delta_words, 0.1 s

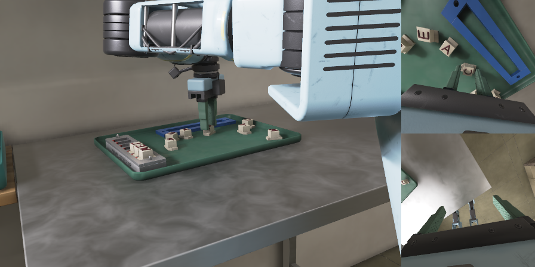R 508 -5 810, 0 100 0, 100 0 7, 110. L 8 230 945, 0 100 1, 49 0 87, 33. Base. Camera 263, -1 26 97, 100 5 0

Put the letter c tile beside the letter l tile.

R right 0 L down 8 near 1 ccw 1 B500500500
